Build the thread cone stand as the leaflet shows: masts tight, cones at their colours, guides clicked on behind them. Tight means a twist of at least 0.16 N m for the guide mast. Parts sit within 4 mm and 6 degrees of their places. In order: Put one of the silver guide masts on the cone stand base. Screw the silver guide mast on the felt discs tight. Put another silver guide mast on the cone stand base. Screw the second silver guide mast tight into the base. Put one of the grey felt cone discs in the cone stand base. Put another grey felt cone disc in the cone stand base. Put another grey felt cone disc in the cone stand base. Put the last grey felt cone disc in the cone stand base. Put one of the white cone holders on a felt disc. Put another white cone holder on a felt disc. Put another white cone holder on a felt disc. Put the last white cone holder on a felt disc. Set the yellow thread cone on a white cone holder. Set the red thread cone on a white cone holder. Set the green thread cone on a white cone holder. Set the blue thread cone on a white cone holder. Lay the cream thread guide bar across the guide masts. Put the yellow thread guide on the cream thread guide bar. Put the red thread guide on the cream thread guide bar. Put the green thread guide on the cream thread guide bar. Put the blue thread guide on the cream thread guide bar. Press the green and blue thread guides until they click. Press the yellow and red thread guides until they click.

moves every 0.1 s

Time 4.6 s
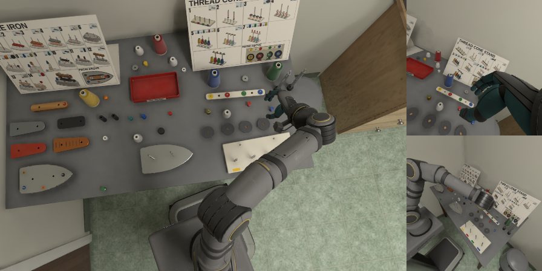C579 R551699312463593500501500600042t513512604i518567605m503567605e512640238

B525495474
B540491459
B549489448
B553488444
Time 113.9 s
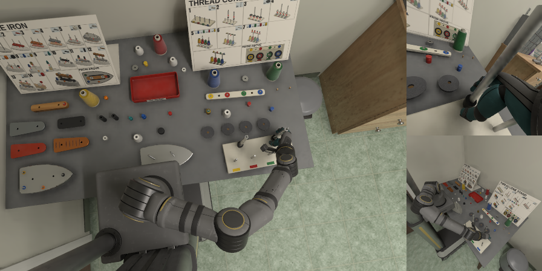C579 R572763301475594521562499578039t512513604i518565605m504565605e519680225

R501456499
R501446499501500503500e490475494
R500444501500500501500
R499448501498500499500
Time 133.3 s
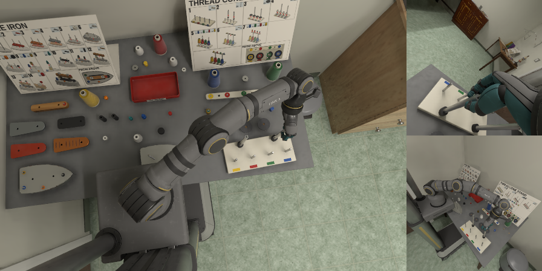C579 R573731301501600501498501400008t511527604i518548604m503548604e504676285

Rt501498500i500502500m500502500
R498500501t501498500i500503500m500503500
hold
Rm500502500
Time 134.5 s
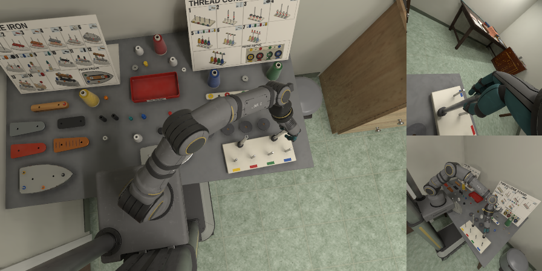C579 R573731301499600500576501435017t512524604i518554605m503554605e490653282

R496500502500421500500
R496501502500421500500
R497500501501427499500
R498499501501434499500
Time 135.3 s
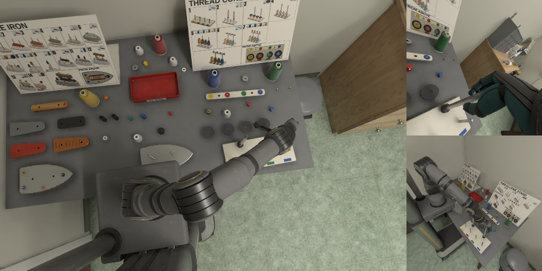C579 R571732301499600497572503569017t512524604i518554605m503554605e498643246

R502493501503434500500e544552433
R503493500503428500500
R503494498504424500500
R503497497503424500500
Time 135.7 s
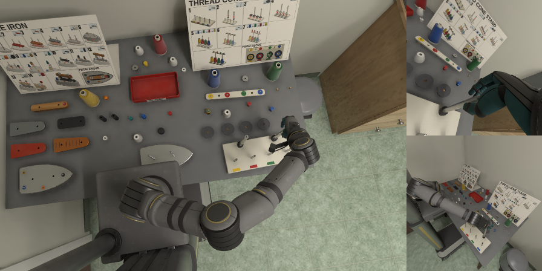C579 R571731301501600498502502600017t512524604i518554605m503554605e512660230

R501499497502428501500
R501501498501433501500
R499501499501449501500t500504500i500496500m500495500
R498501499500469501500
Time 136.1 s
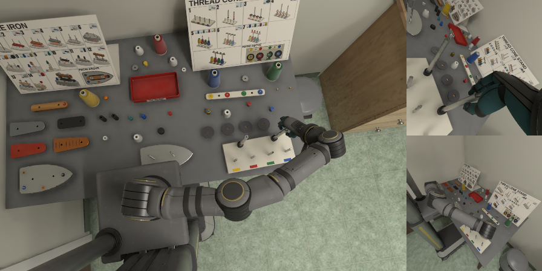C579 R572731301501600501438500579014t512526604i518553605m503552605e521678243

Rt500504500i500496500
R498500499499496501500t500504500i500496500m500497500
Rt501503499i500498499m501499499
Rt501510497i500494498m501497499
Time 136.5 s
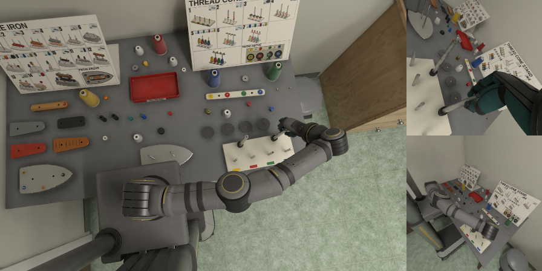C579 R572731301500600500433500574008t512528604i518549605m503549605e522681248

R500500501500513500500t502516494i499491496m501495498
R499499501500531500500t502517493i499490496
R499499501500550500500m500494498
R499499501500563500500t501511496i500494498m500496498
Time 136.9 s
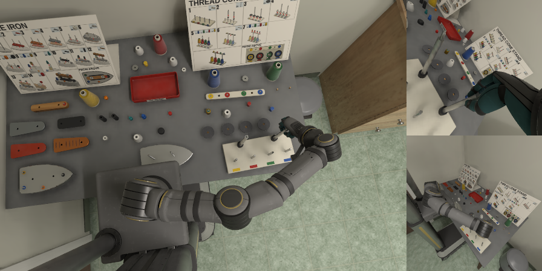C579 R572731301500600499462501592005t513530604i517548604m504548605e520675239

R499499502501572500500t501512496i500493498m500495498
R499499502501576500500t502514495i499492497
R499500501501576500500t502517494i499491497m500494498
R499501501501571500500i499492497
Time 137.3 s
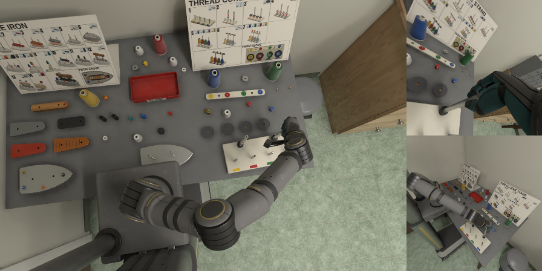C579 R571731301499600499541501591004t512530604i518547604m503548605e509655231

R500501500500566499500t503516494e456451558
R500501500500561499500t504514495i499494497
R500500500500558499500t504513495m500494497e461477570
R501499500501557499500t504512496i499494498
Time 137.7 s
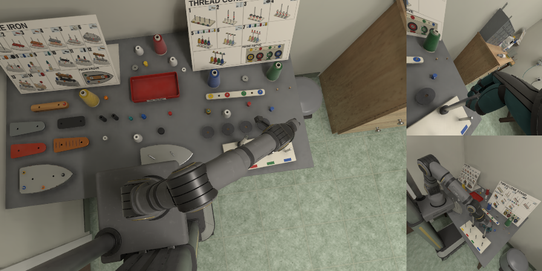C579 R571731301499600499586502552004t512531603i518548604m503549605e495641251

R501499500500560499500i499492497e471500564
R502499500499567499500t503513495i499490497m501493497
R502499499498573498500i499489496
R502499499497577498500
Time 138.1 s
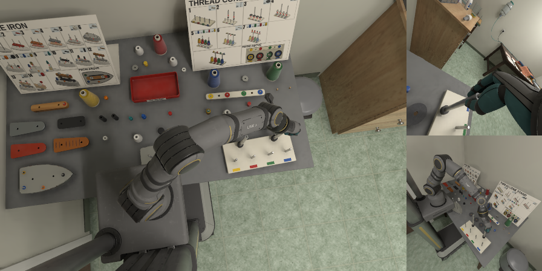C579 R572731301498600502596503474004t513531604i517548605m503548605e488643269

R501499499497579498500i500490496m501494497
R500499499497579499500i500492497m501495498e526553538
R499499499498575500500
R499499499498568500500
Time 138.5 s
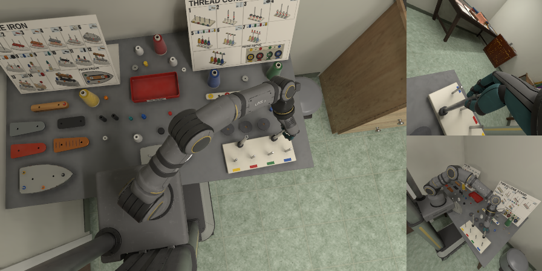C579 R572731301500600502543501410005t512530604i518546604m504548605e493657283

R499499499499561501500t502511496i499496498m500497498
R498500499499543501500t501504499i500498499m500499499
Rt501500500i500501500m500500499
Rt501499500m500501500
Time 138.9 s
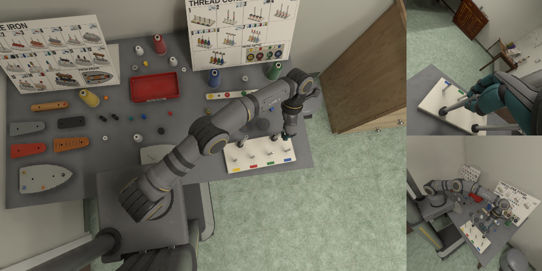C579 R573731301501600501499501400007t512528604i519547604m504548605e504675284

Rt501499500i500502500m500502500
Rt501499499i500503500m500503500
Rt501498499i500504500m500503500
hold
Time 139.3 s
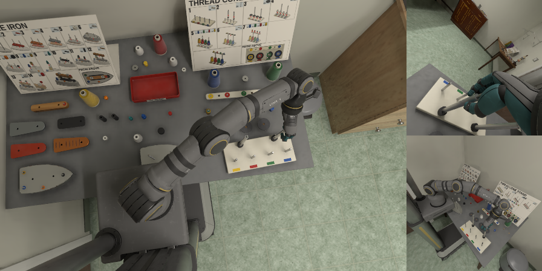C579 R572731301500600501498501400013t512525604i519551604m504551605e505676284

hold
R500499501500482500500m500502500
R500499501500464500500t500500501i500502501
R499499501500447500500m500502500
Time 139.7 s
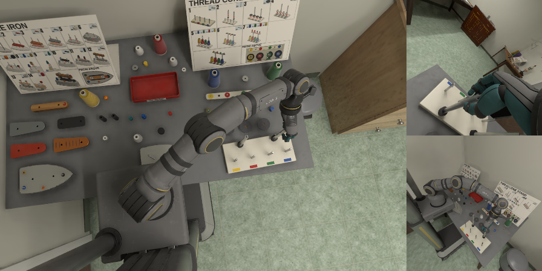C579 R573731301500600501519501402016t513525604i519553605m504553605e501671285

R498499501499435500500t500500501i499502501e459435488
R498499501499428500500
R497499501500423500500
R496500501500421500500
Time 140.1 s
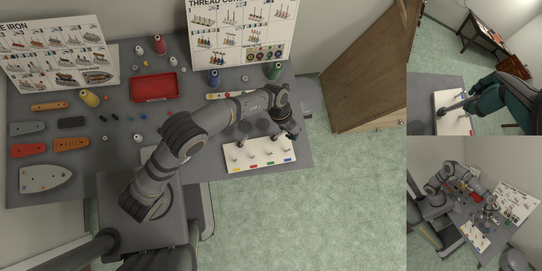C579 R573731301499600500582500443017t513524604i518554606m504554605e490651280

R496500501501420500500
R496501501501423500500
R497500501501430499500
R499498501501438498500
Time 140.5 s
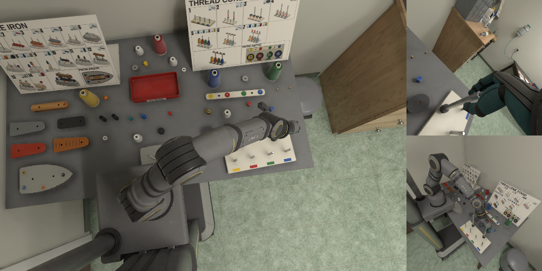C579 R571732301498600499597502522017t513525604i518554606m504554605e489641264

R501497500501443498500e532504430
R501497500501444499500
R502496501502442499500
R502494501503437500500e543546428
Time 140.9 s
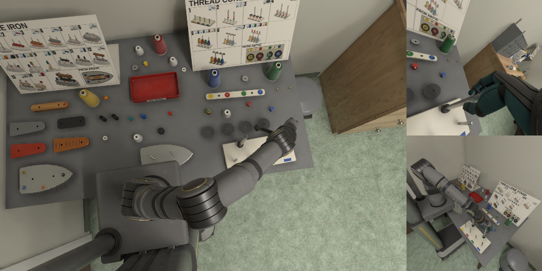C579 R571733301499600497566503575017t513525604i518554606m504554605e500644243

R503492500504431500500
R503493499503426500500
R503495498503423500500
R502498497502426501500
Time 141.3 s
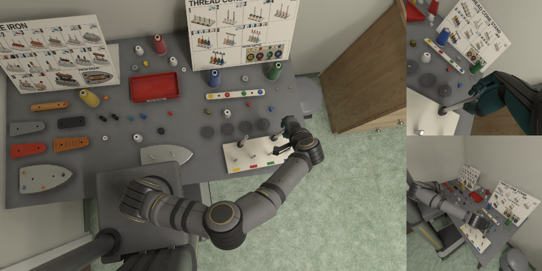C579 R572730301501600499491502600017t513525604i518554606m504554605e514663230

R500501498502432501500
R499502498501440501500t500503500i500496500m500498501
R498502499500458501500t500505500i500494500m500496501
R498501499t500505500m500495500
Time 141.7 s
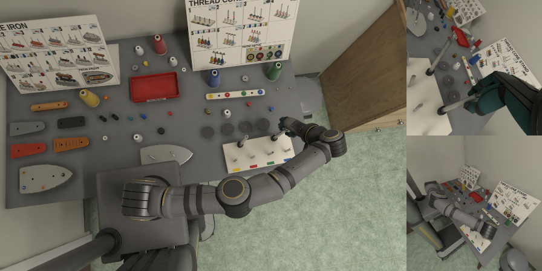C579 R572731301501600500436500576011t513527605i518550606m504552606e522679245

Rt500501499m500499499
R499500499500498501500t501507498i500494498m500498499
R499500500t501512495i500491496m500497498
R499500501500504500500t501507498i500495498m500498499
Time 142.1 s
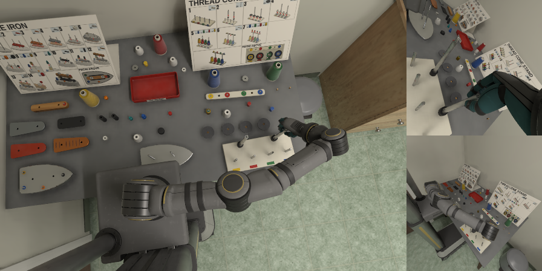C579 R572731300500600500433500574006t513530604i518547605m504550604e522682248

R499499501500520500500t501508498i499495498m500498499
R499499501500539500500t501509497i499495498m500498499
R499499501500556500500t501512496i499493497m500497499e482457440
R499499502500567500500t502513496i499492497
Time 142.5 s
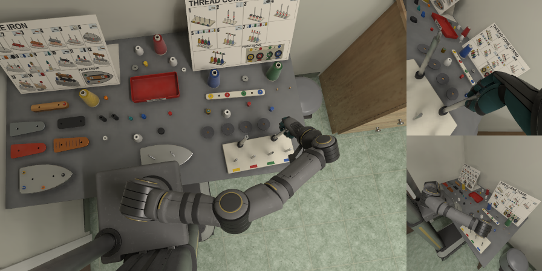C579 R572731301500600499468501595005t512530604i518547605m504549604e520674236

R499499502500573500500t502514495i499491497m500496499
R499499502501577500500t502516494i499490496m500495498
R500500501501575500500
R500501500501569499500t503516494
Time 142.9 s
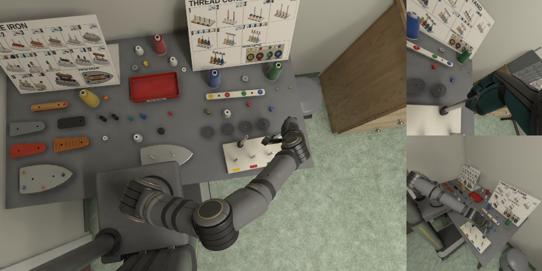C579 R571731301499600499548502588004t511531604i517546604m503549604e508654231

R501500500501563499500i500492497
R501500499501559499500e458467571
R501499499500558499500e461481571
R501499500500558499500
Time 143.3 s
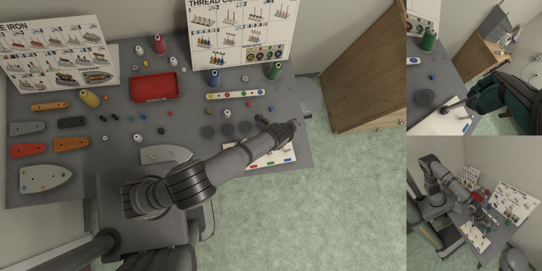C579 R571731301498600500592502540003t511532603i519546605m503550605e495641252

R502499500499564499500i498490496m501492497
R503498499499570498500
R503498499498575498500
R502498498497578498500t504513495i499490496
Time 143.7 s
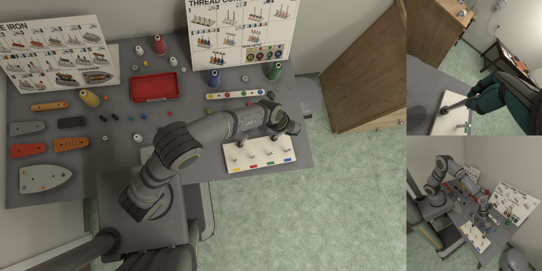C579 R572731302498600502594502466004t512531604i517547605m504549605e487644272

R501498498497579499500
R500499499497578499500t503514495i500492497m500495498
R498500500498572500500t502513495m500496498
R498500500498566500500i499494497
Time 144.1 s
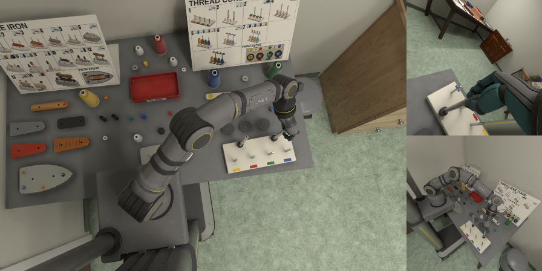C579 R573731301501600501537501407004t513530604i518545605m504548605e494660285

R498500499499554501500t501508498i499497499m500498499
R497499499499535501500t500501500i500499500m500499500
Rt501499500i500501500m500501500
Rt501499500i500502500m500501500
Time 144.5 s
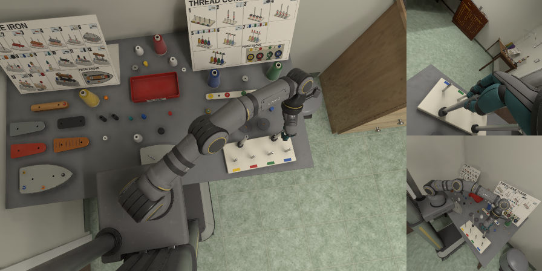C579 R573731301501600500499500400008t513527605i518547605m503549605e504676285

Rt501499500i500502500m500503500
Rt500499499i500503500m500503500
Rt500498499i500503500m500503500
Rt500498499i500503500
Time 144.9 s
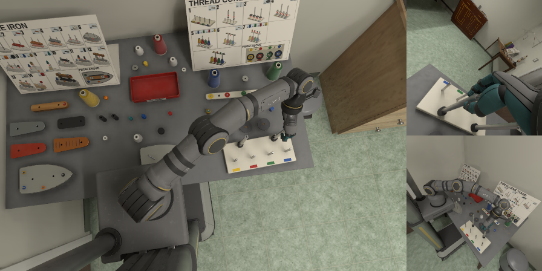C579 R572731301500600500498500400013t513526604i518550605m503552605e504676285

R500500501500499500500i500501500
R500500501500485500500i500503500m500501500
R500500501500468500500t500500501e475457502
R499499501500451500500m500501500
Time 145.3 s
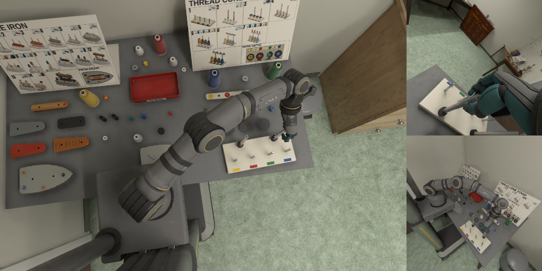C579 R573731301500600500517500401016t513524604i518553605m503553605e501672286

R498499501500438500500
R498499501500429500500i500501500
R497500501500423500500
R497500501500421500500
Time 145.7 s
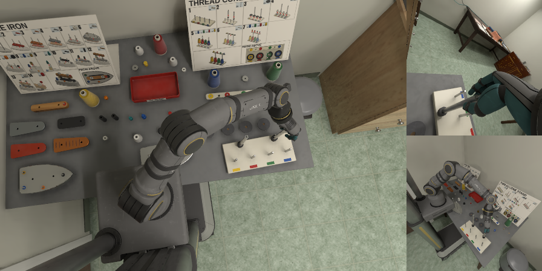C579 R573731301499600500581501441017t513525605i518554605m503554605e489652281

R496500501500421500500
R496500501500423500500
R497499501501429499500
R499498501501436499500
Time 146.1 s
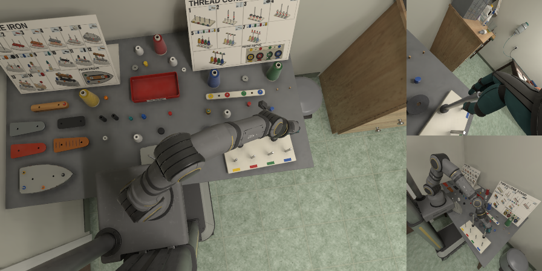C579 R571732301498600499598502519017t513525605i518554605m503554605e488641266

R501497500501442498500e532501430
R501497500501443499500
R502496500502443499500
R502494501503439500500
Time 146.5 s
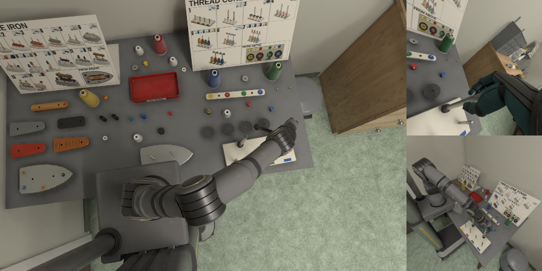C579 R571733301499600497568503574017t513525605i518554605m503554605e500644244

R503492500504432500500e543556439
R503492499504427500500
R503495498504423500500
R502498497503425500500
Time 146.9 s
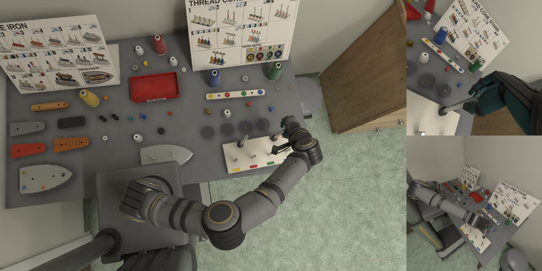C579 R571730301501600499495501600017t513525605i518554605m503554605e513662230

R501500498502431501500
R500501498501438501500t499502500i500499500m500499500
R499501499500455501500t499505500i500496500m500496500
R498501499500473501500t500505500
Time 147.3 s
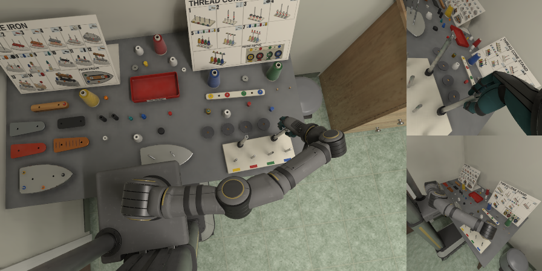C579 R572730301501600501436500577012t512527605i518552605m503552605e521679245

R498501499499489501500t500504500i500496500m500496500
Rt500502499i499500500m500501500
Rt501507498i499498499m500500499
R499500500500502500500t502513495i499494497m500498498
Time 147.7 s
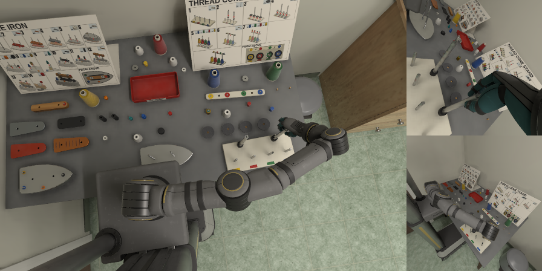C579 R572731301500600500432500573008t512529604i517550605m503551604e522682249

R499499501500516500500t502516494i500491497m500496499
R499499501500534500500t502517494m500496499
R499498502500551500500t502516494i500491497
R498499502500563500500t502517493m500496498e475450445
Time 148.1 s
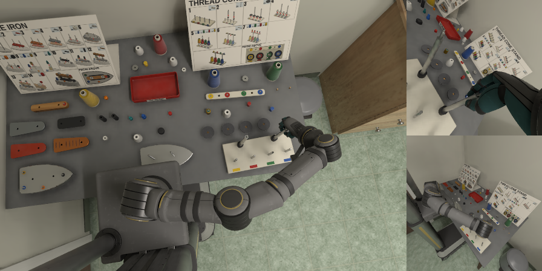C579 R572731301500600499463501593005t512531604i518548604m503549604e520674238

R498499502501571500500i499491496
R498499502501575500500
R498500502501576500500
R499501502501571500500
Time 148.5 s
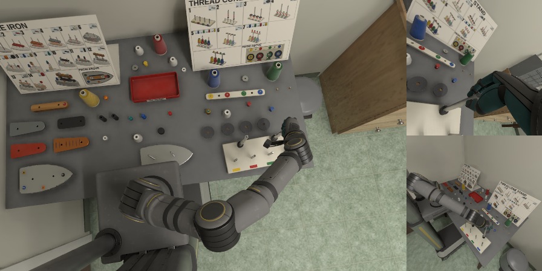C579 R571731301499600499542502591004t511531604i518547604m503549604e509655231

R500500501500565499500
R501500501500560499500e457463570
R501499501500558499500t506516494i499492497m501494498e460477571
R502499501501557499500
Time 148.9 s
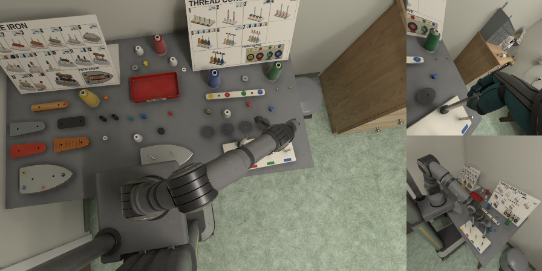C579 R571731301498600500589502545003t510533603i519548604m503550604e496641250

R502499501500561498500e470501566
R502498500499568498500
R503498500498574498500
R503498499497577498500
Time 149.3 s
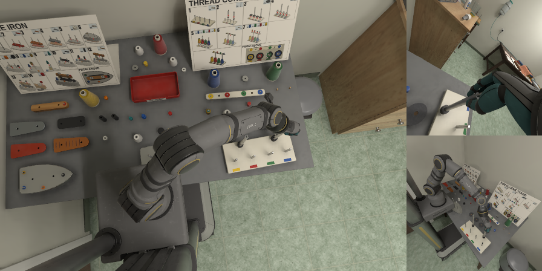C579 R572731301498600502596502473004t512532604i519548604m503549604e488643270

R502498499497579498500
R501499499497578499500
R500499499498574500500
R500500499498566500500t505517493
